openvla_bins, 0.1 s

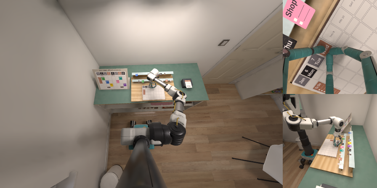R 141 -90 1279, 1 47 88, 7 88 -47, 7, tips 0 -19 198, 6 2 198, -5 2 198. Base. Camera 1194, 0 -38 -93

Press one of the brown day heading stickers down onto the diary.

128 126 125 133 128 128 6 128 128 128 128 128 128 128 128 128 128 128 128
